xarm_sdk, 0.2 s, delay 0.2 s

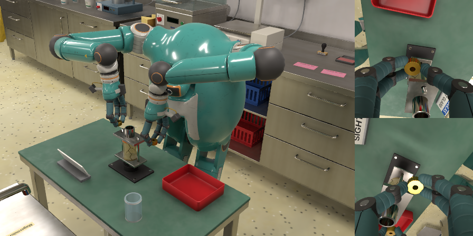R 385 -71 156, -4 11 -99, -95 -32 0, 14, tips 0 -16 144, 12 15 146, -12 16 146. L 403 93 145, -1 -12 -99, 100 -8 0, 16, tips 0 17 145, 12 -16 146, -12 -16 146. Base. Camera 1246 704 763, -75 -47 -46, -54 84 3
right.set_servo_cartesian([385.4, -71.1, 156.0, 180.0, 6.9, -71.6])
right.set_gripper_position(97)
right.move_thumb(0.0, -16.1, 144.2)
right.move_index(11.5, 14.9, 145.7)
right.move_middle(-11.5, 15.9, 145.6)
left.set_servo_cartesian([402.7, 93.3, 145.0, -179.9, 7.0, 85.7])
left.set_gripper_position(108)
left.move_thumb(0.0, 17.1, 145.0)
left.move_index(11.5, -16.3, 146.0)
left.move_middle(-11.5, -15.9, 146.2)
base.move(0.0, 0.0, 0.0)

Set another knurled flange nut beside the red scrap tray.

right.set_servo_cartesian([369.9, -96.5, 96.2, 179.8, 6.9, -91.3])
right.set_gripper_position(0)
right.move_thumb(0.0, -2.5, 138.6)
right.move_index(11.5, 3.8, 141.6)
right.move_middle(-11.5, 5.4, 141.6)
left.set_servo_cartesian([393.6, 115.5, 63.6, -180.0, 7.1, 79.7])
left.set_gripper_position(7)
left.move_thumb(0.0, 8.1, 142.0)
left.move_index(11.5, -9.4, 144.1)
left.move_middle(-11.5, -9.9, 144.2)
base.move(0.1, -0.1, 0.0)
